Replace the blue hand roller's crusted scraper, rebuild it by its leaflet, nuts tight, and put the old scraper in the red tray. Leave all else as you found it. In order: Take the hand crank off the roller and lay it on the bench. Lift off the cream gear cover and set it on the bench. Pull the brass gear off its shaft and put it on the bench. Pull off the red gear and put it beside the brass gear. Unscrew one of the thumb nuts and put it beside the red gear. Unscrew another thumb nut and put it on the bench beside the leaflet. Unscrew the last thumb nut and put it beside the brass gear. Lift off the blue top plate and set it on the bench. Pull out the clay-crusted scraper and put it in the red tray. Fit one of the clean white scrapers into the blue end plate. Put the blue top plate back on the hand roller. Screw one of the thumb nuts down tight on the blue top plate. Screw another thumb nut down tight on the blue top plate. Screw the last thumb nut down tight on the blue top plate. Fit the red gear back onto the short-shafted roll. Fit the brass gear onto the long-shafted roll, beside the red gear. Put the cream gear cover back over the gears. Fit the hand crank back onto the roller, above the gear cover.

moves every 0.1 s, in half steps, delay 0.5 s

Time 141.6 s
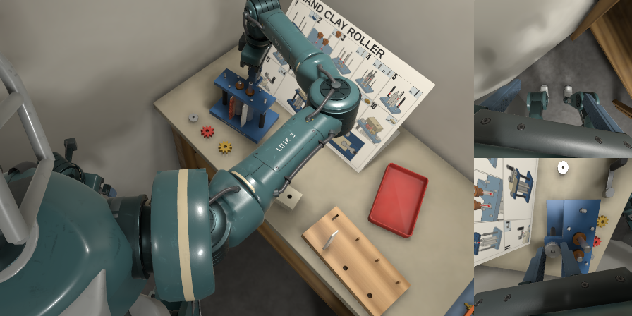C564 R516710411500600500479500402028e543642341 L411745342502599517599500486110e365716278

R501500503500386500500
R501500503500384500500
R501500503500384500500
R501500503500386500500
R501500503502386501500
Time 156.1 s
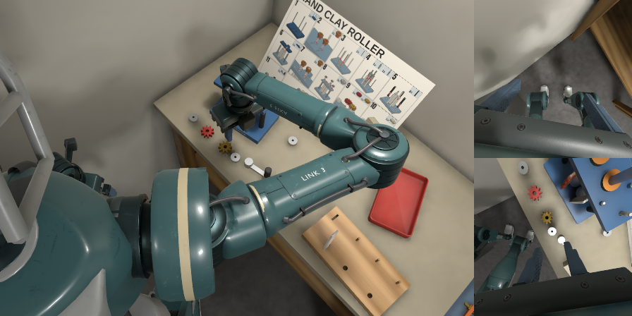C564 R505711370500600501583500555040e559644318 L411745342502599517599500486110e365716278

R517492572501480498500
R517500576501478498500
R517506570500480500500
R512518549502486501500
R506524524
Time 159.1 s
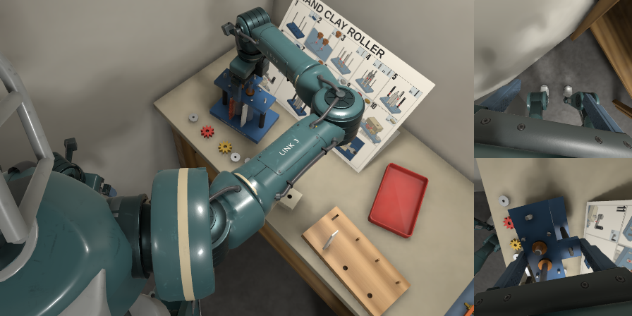C564 R512715405500600500560500580090e545645339 L411745342502599517599500486110e365716278

R500486500
R500480500
R500476500
R500470500
R500460500
R500454500
R500454500
R498458499
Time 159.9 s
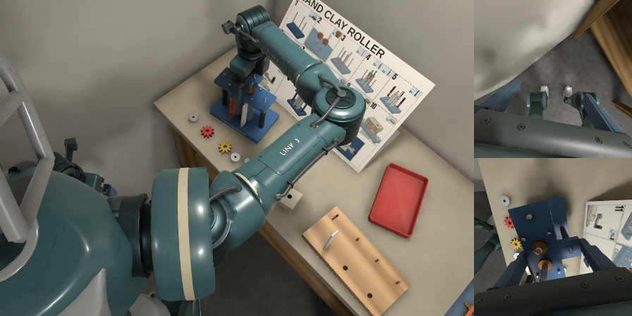C564 R512713405500600500560500580090e545644338 L411745342502599517599500486110e365716278

R498464499
R500478500
hold
R500498500
hold
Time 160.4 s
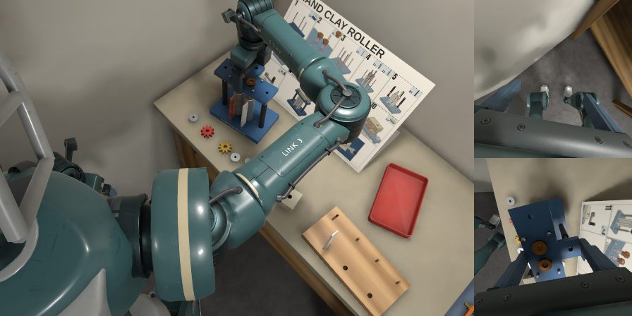C564 R512704405500600500559500580090e546641338 L411745342502599517599500486110e365716278

R501494498
R508482490
R518468479
R539472457
R557486436
R568500423
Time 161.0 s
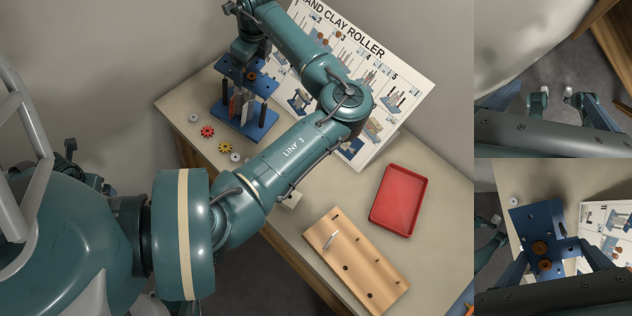C564 R512699405500600500560500580090e546640338 L411745342502599517599500486110e365716278

R571506419
R571516421
R568528424
R560550432
R550570444
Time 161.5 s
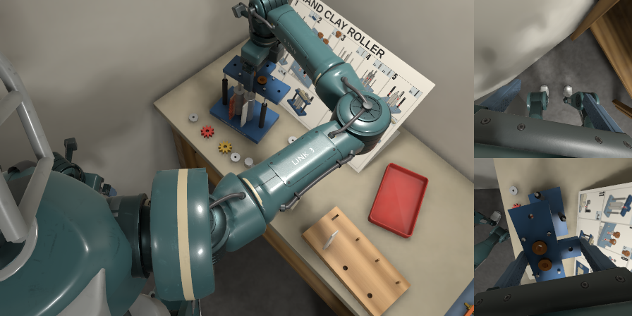C564 R520695397500600501560499580090e553639329 L411745342502599517599500486110e365716278

R536588460
R525598473
R518602479
R516600480499500502500
R512592483
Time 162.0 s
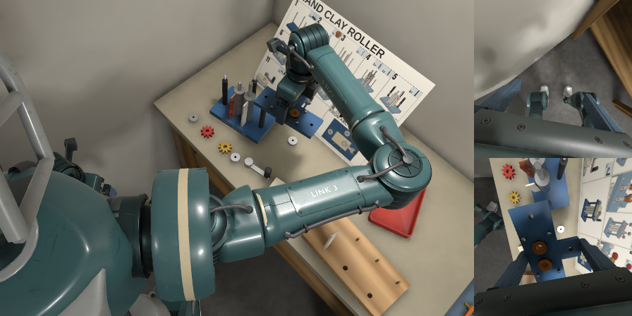C564 R538701378500600501559499580090e563640306 L411745342502599517599500486110e365716278

R509584486
R505570493
R503556497e494510523
R500536500e494504523
R500520500e496506511
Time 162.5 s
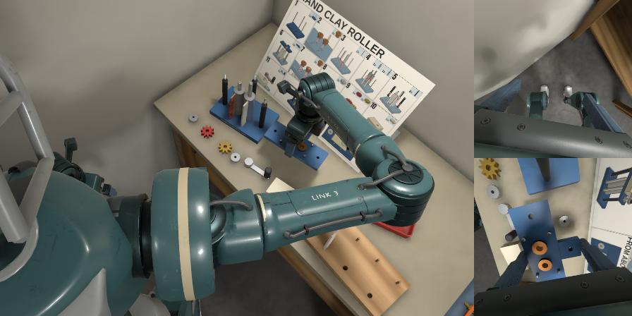C564 R545727370500600500559500580090e564643303 L411745342502599517599500486110e365716278

R500512500e498506506
R500510500e498504506
R499504502
hold
hold
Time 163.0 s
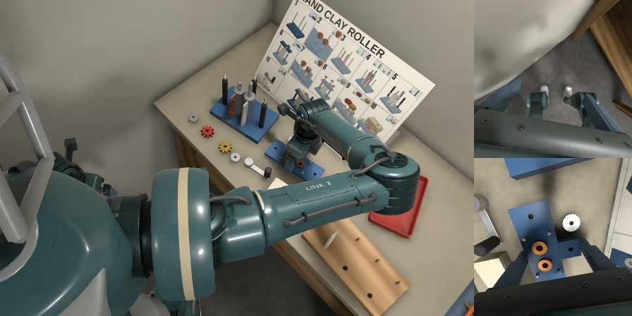C564 R547745368500600500559500581090e562646309 L411745342502599517599500486110e365716278

R500498500
R500498500500500500500
hold
hold
R500500500500500500516
hold
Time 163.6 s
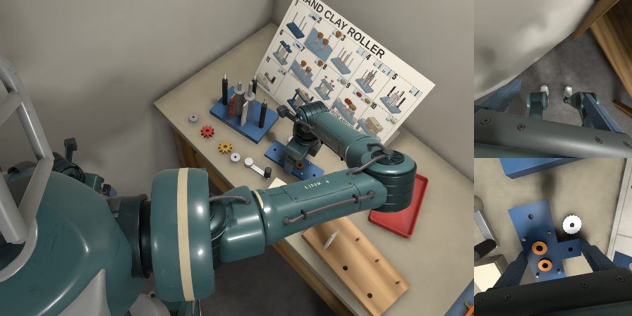C564 R547747368500600501560499580090e562647309 L411745341502599517599500486110e365716278

hold
hold
hold
R500484500
R498462499500498500500
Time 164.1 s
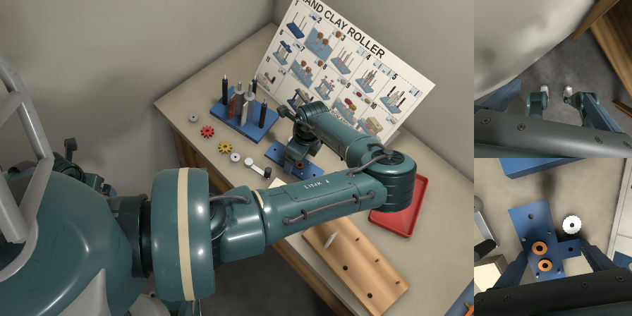C564 R547747369500600501560499580100e562647309 L411745342502599517599500486110e365716278

R488434504500488500500
R478412513500478500492
R465404526500464500500
R454406532498454499492
R449408535498450499492
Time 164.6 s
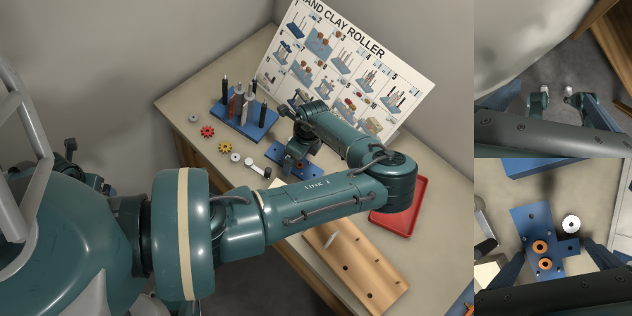C564 R547743369500600501559499581106e563646307 L411745342502599517599500486110e365716278

R449408537500448500492
R448412539500446500492
R445414540498444499492
R443424541498442499492e482484555
R440440542500440500492e479484558
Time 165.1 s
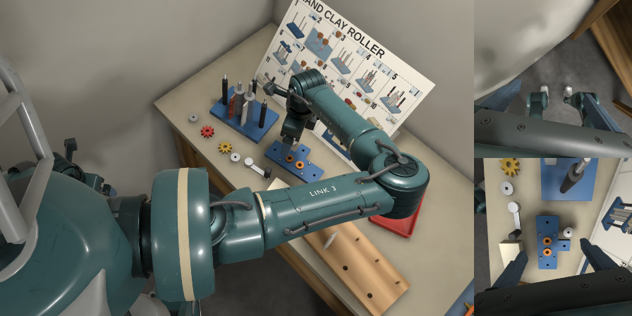C564 R537719375500600500530499595090e563642307 L411745342502599517599500486110e365716278

R437466545500438500492e472490560
R434490547500434500492e466498564
R431506550500430500492e461500567
R429514551500428500492e456502569
R439514544500438500492
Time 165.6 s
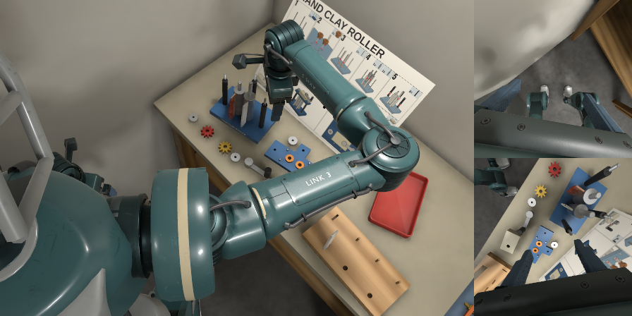C564 R522698385500600500479500598070e559639318 L411745342502599517599500486110e365716278

R454512532500454500492
R474508518500474500492
R491502507500490500492
R499500502500498500492
R502500501502500501492
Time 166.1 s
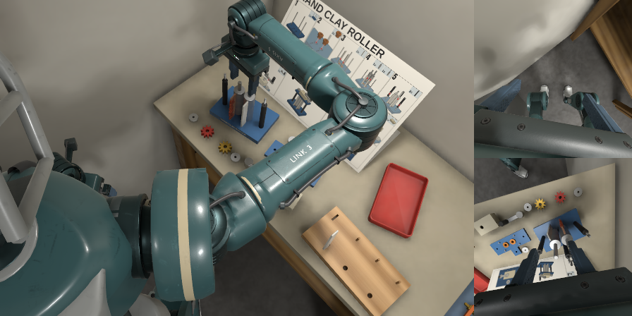C564 R505699397500600500427500568050e548639335 L411745342502599517599500486110e365716278

R500500500502502501492
R501500498500502500492
R500500500500500500492
R500500500
R500512500
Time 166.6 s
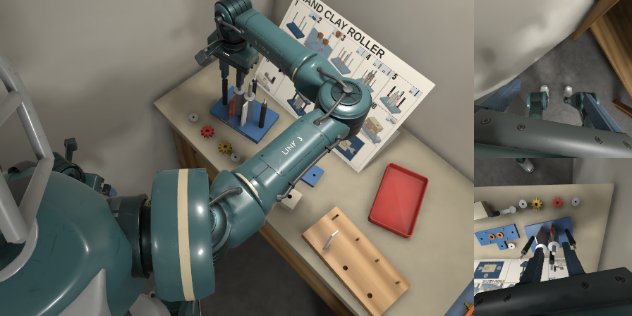C564 R501700399500600500419500559030e546639338 L411745342502599517599500486110e365716278

R500530500
R500544500
R500550500
R500550500
R501550498
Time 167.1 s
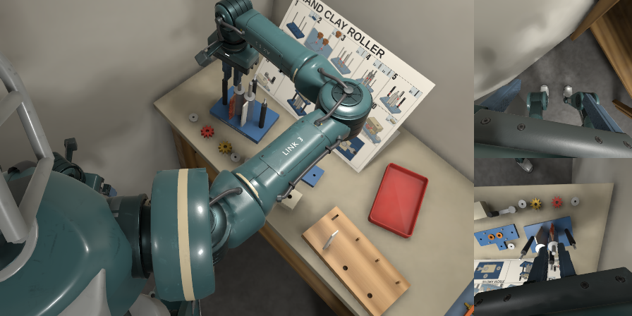C564 R501700399500600501419500559018e546640338 L411745342502599517599500486110e365716278

R500546500
R500540500
R500528500
hold
hold
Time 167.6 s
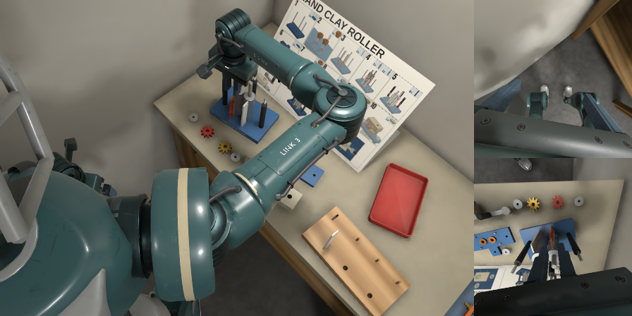C564 R501713399500600500419500559018e545644339 L411745342502599517599500486110e365716278

R498500499500500500496
hold
R500500500500500500496
R501500498500500500496
R501500498500500500497
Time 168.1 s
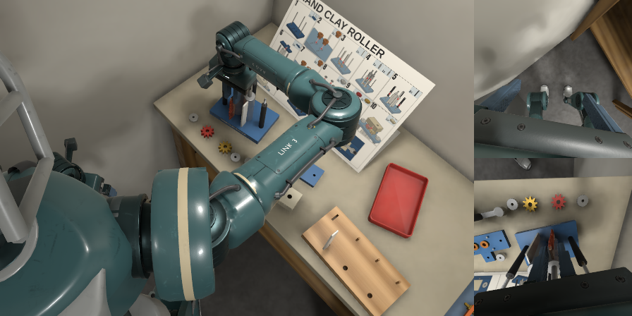C564 R501719399500600501419500559018e544647339 L411745342502599517599500486110e365716278

R500500500500500500497
hold
R500500500500500500497
hold
hold
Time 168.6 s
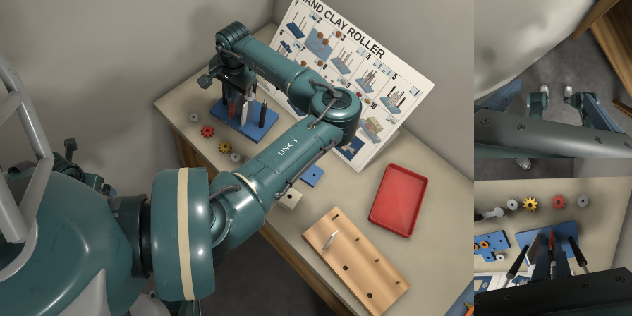C564 R501719399500600501419500559009e544647339 L411745342502599517599500486110e365716278

R500500500500500500505
hold
hold
hold
hold
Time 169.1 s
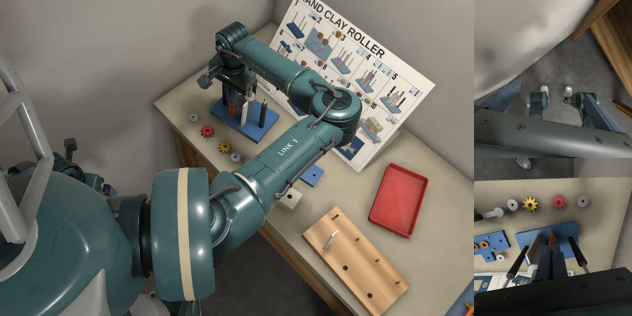C564 R501719399500600501419500559003e544647339 L411745342502599517599500486110e365716278

R500492500
R500484500
R500474500
R498468499
R495464492
R487464483
R484466479
R485470482
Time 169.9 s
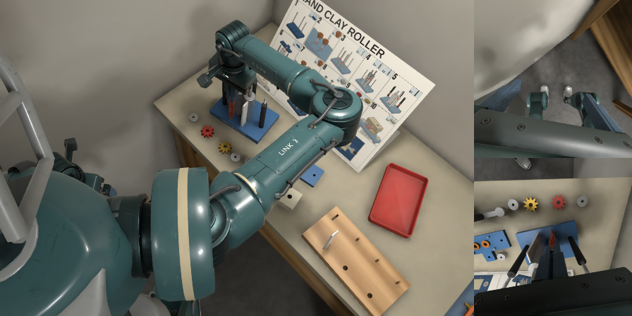C564 R501717399500600501419500559003e545646339 L411745342502599517599500486110e365716278

R491484488
R498494495
hold
hold
R502476501497504501500e499486502
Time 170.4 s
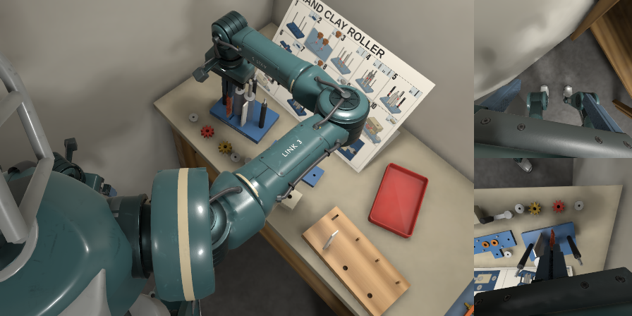C564 R499708396500600501419500559003e546643337 L411745342502599517599500486110e365716278

R504448499497508501500e503476499
R509418499500512500500e505466493
R512404496499514502500
R522404491497522503500
R536420483495530502500
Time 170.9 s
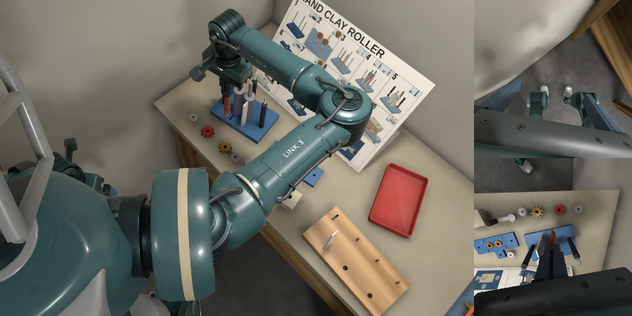C564 R498705394500600500420500560003e547642337 L411745342502599517599500486110e365716278

R555450471494542504500
R573476462495552507500
R586500455495560509500
R592512452495564509500
R592516450497564509500
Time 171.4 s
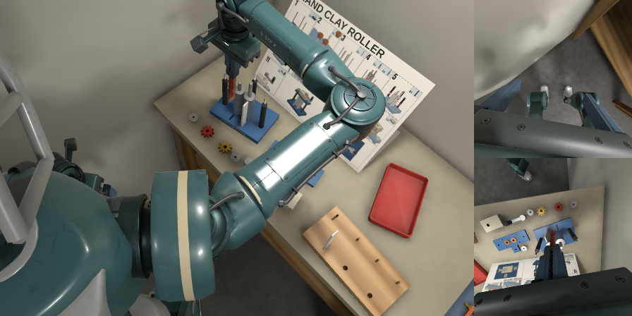C564 R502684393498600499429500570003e549635335 L411745341502599517599500486110e365716278

R594516451498566510500
R594516451498566510500
R595516454500564511500
R595516455502564511500
R595514454503564510500
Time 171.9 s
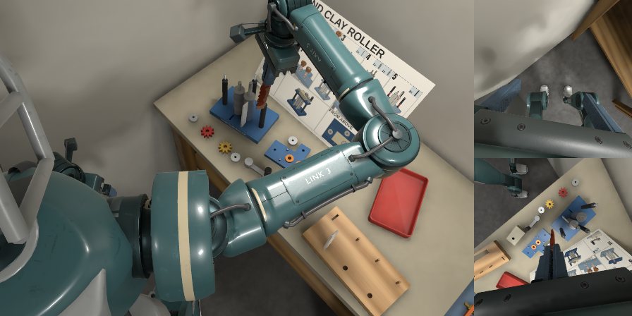C564 R523681383490599497472500596003e559636319 L411745342502599517599500486110e365716278

R595514454504564508500
R597514456505564508500
R598516457505566508500e495510430 Le500498500
R599516455508566507500e493514438
R598516457509564505500
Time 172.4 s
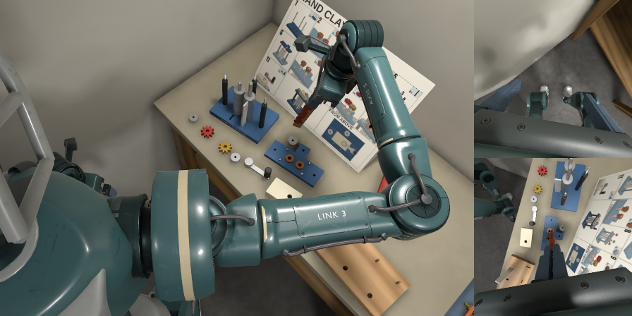C564 R548685371481598506531500595003e565639295 L411745342502599517599500486110e365716278

R601516456509564505500
R600522457509564503500
R598530459509564503500
R595544462510560502500e491512471
R589556464508558501500e491514478
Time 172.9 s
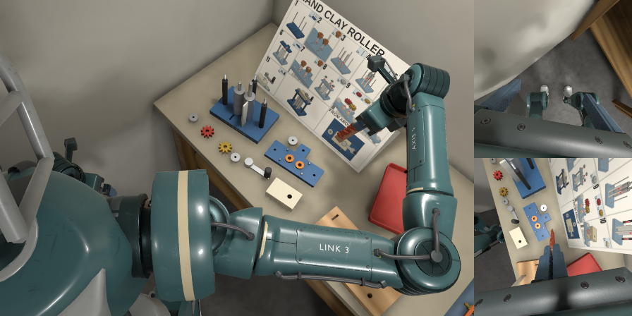C564 R577689359483595525582500557003e565641272 L411745342502599517599500486110e365716278

R581564470509552499500e497510490
R569566474507544498500e499506497
R547558481505530498500e501510503
R524544492503516499500e501508504
R508526496
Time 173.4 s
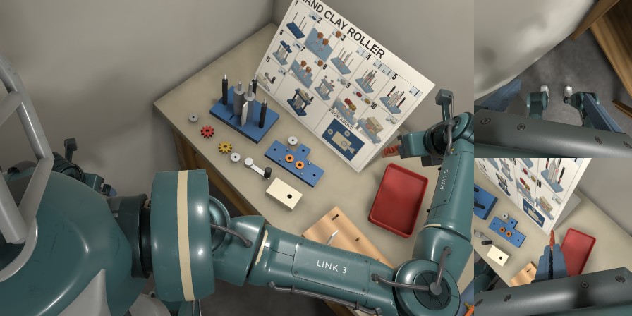C564 R600697349496593538600500509003e563642265 L411745341502599517599500486110e365716278

R503510499500502500500
R500500500
hold
hold
hold
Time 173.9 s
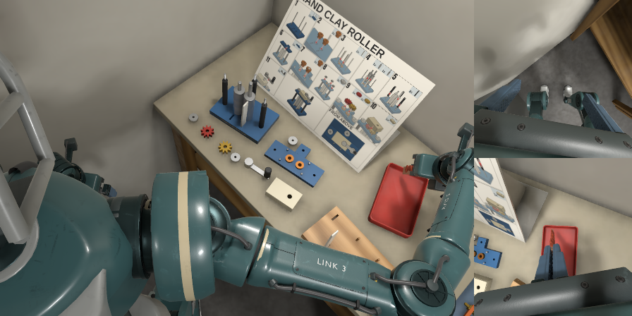C564 R614712344508591541598500480003e563644264 L411745341502599517599500486110e365716278

R496520499500500500509
R494540498
R494540498
R497530497
R495524490
R494522481
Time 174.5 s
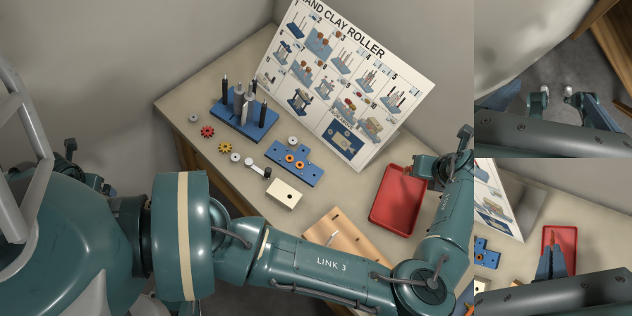C564 R614712344509591541598500480003e563645264 L411745342502599517599500486110e365716278

R493524468496498501500
R491532459490498503500
R490538456485500505500e496506492
R490542458483500505500
R493544461483500505500
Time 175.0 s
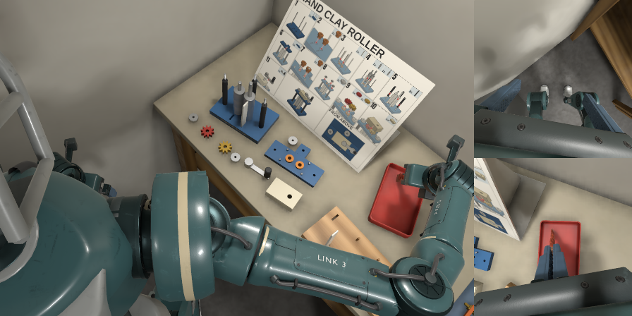C564 R612721342509590542598500480004e563646264 L411745342502599517599500486110e365716278

R493546466483500505500
R493548472482500502500
R494550476482500502500
R496548482484500503500
R497540486486500503500
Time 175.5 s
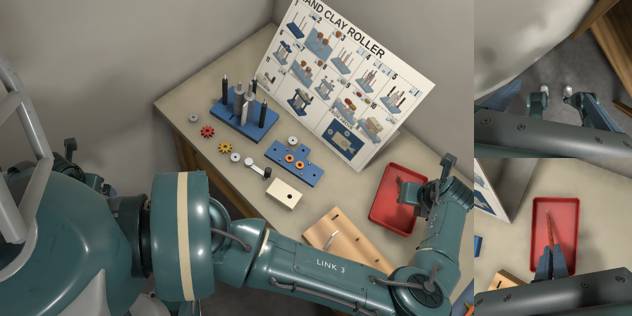C564 R610730331506595532598500480004e562646262 L411745341502599517599500486110e365716278

R498524493
hold
hold
hold
R500500500500500500515
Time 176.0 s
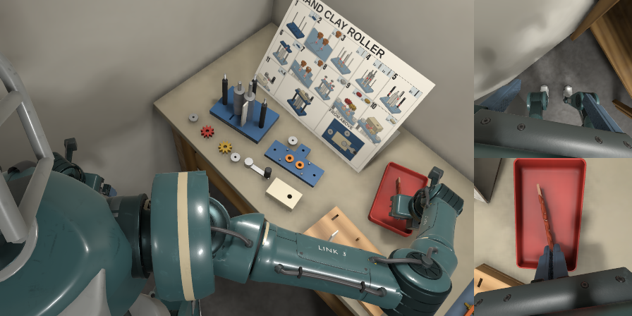C564 R609742326504598518598500480004e564646270 L411745342502599517599500486110e365716278

R500500500500500500512
hold
hold
R500496500
R498476499
R495452496500504500500e493492466
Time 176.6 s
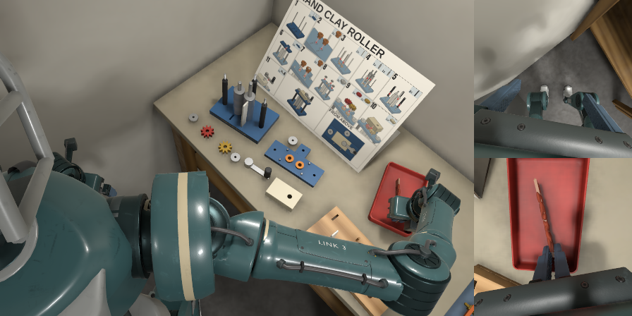C564 R609743325504599517598500480016e564646271 L411745342502599517599500486110e365716278

R474434489497512501500
R454428481495520502510
R431432473493528502500
R415440470490534503500e472464435
R408446467490538505500
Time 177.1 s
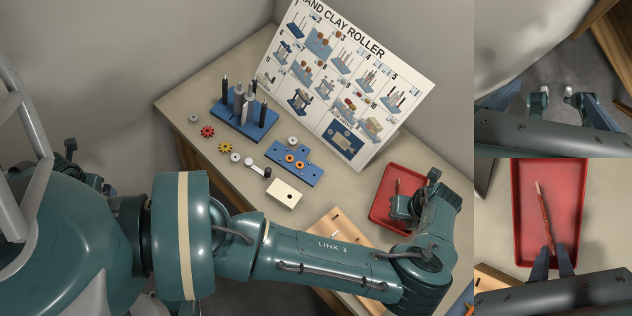C564 R609740325504599517598500480016e564646270 L411745342502599517599500486110e365716278

R408448467492538505500
R407450464492538505500e466468445
R404450465491538507500e466474452
R404454465493538508500e466474458
R410460468493536508500e467476461
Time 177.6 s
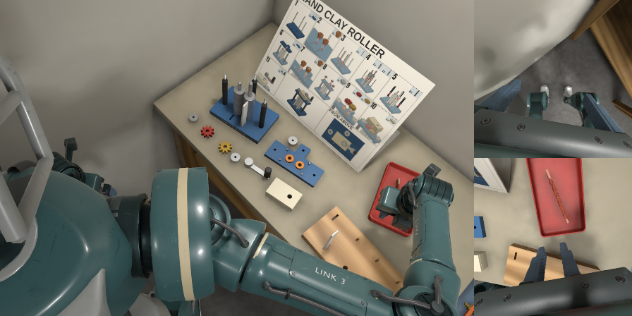C564 R591722318505599510589500455026e558636251 L411744342502599517599500486110e365715278

R427472474495530509500e475482474
R447484481495520507500e484490486
R472494490497510503500
R489498496499504502500
hold
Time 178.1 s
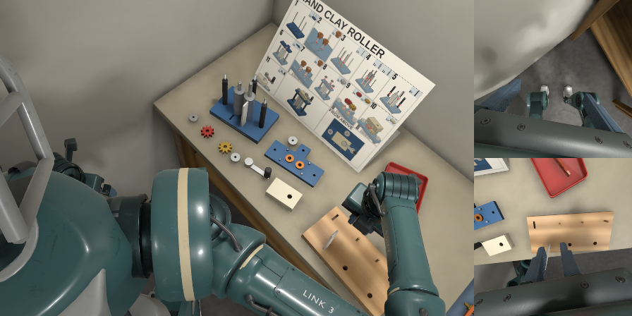C564 R567709309503600502570500428026e549628238 L411745342502599517599500486110e365716278

hold
R502516505
R504532508500498500500
R502542505
R501542503
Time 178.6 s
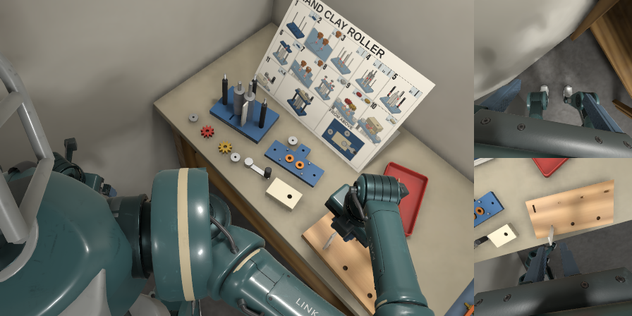C564 R560707306500600500562500422026e547627236 L411745342502599517599500486110e365716278

R500540500e510514508
R500532500
R500520500
hold
hold
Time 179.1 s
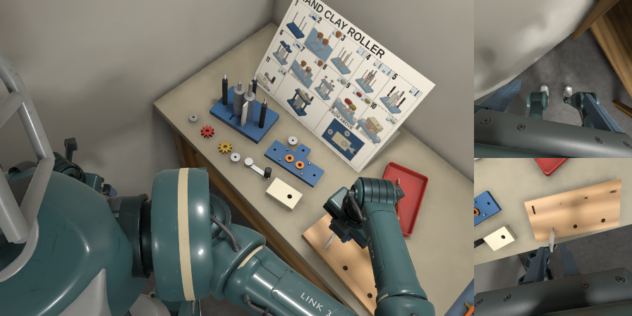C564 R561714307500600500563500422026e549628238 L411745342502599517599500486110e365716278

R500498500500500500495
hold
R500500500500500500495
R500500500500500500495
R500500500500500500495
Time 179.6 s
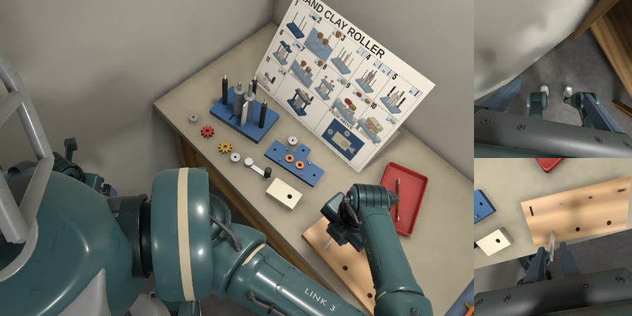C564 R561720307500600500563500422026e551630240 L411745342502599517599500486110e365716278

R500500500500500500495
R500500500500500500496
R500500500500500500497
hold
R500500500500500500497
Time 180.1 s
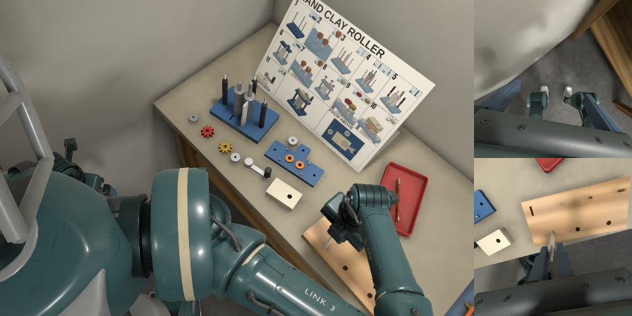C564 R561719307500600500563500422014e551630240 L411745342502599517599500486110e365716278

hold
hold
hold
hold
R500494500500500500504
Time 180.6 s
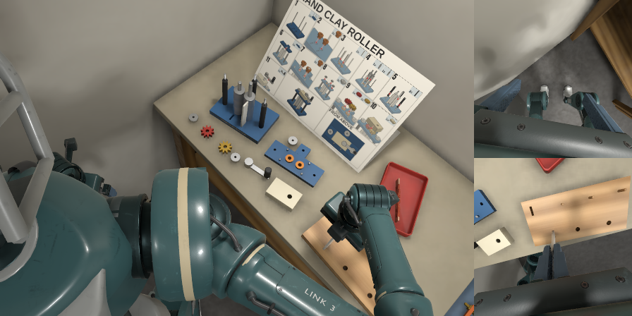C564 R561719307500600500563500422004e551630240 L411745342502599517599500486110e365716278

R500488500
R500484500
R500484500
R500478500
R500470500
R498468499
R500470500
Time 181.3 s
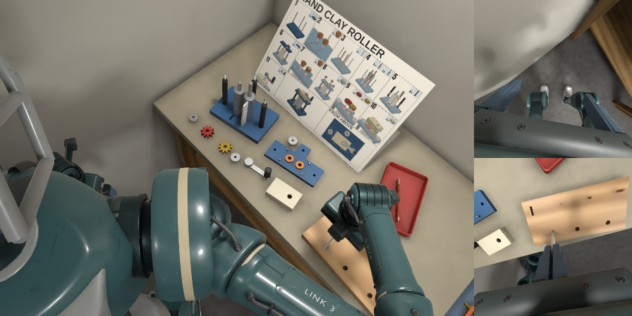C564 R561718307500600500563500422003e550629240 L411745342502599517599500486110e365716278

R500482500e495502492
hold
hold
hold
R495478507500492500500
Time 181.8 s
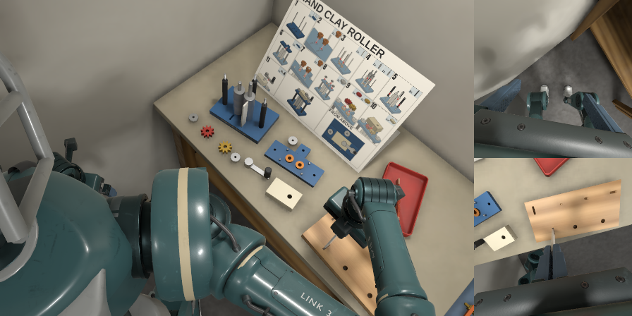C564 R561712307500600500563500422003e549627238 L411745342502599517599500486110e365716278

R489458517500480500500
R474456537500458500500
R460468558500436500500e531506539
R448476575500414500500e544514561
R439478587500402500500e553518578
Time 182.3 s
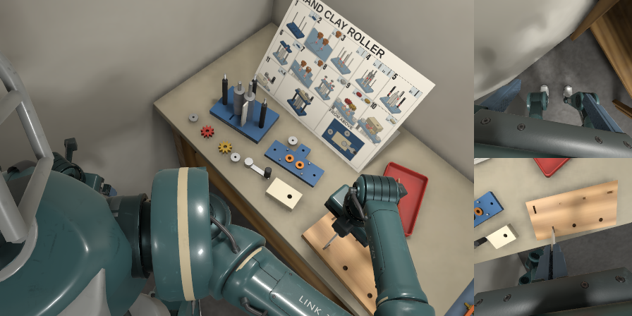C564 R561709307500600500563500423003e548627237 L411745342502599517599500486110e365716278

R436478590500396500500e553520596
R435480591500396500500e549522605
R436480590499398502500e542526613
R437480592501398503500e532528618
R437480592502396501500
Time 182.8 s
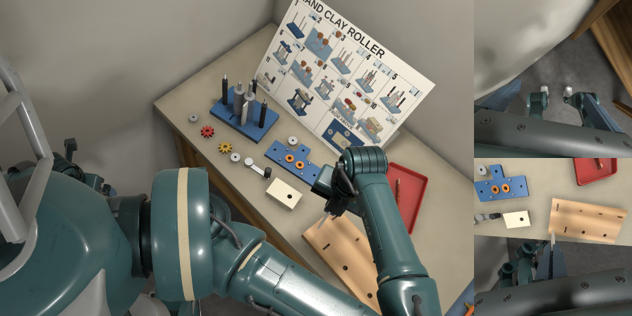C564 R553700318500600500591500458003e553627245 L411745341502599517599500486110e365716278

R436482590500396500500
R435480591500396500500
R437480592502398501500
R437480592502398501500
R435480591500396500500
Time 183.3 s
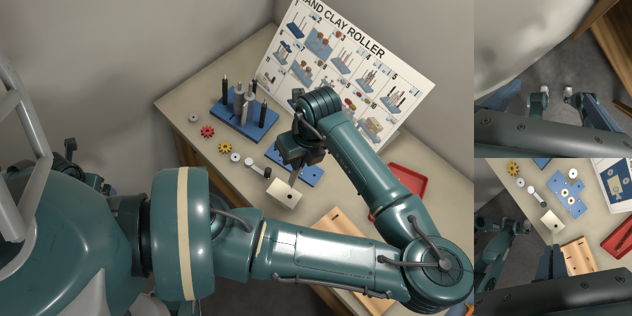C564 R535695342500600500587500548003e565633273 L411745342502599517599500486110e365715278

R436482590500396500500e462512612
R438486588502400501500e455506601
R447504577502412501500e458506581
R455528565500426500500
R471562551500444500500
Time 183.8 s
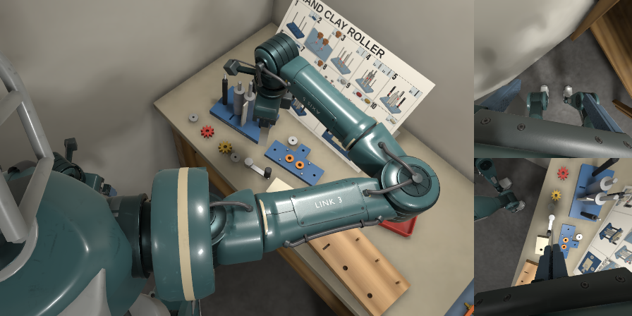C564 R517690365499600500513500599003e563640305 L411745342502599517599500486110e365716278

R482586538500460500500
R492586527502476501500
R501570522502486501500
R508552520502492501500
R510538519
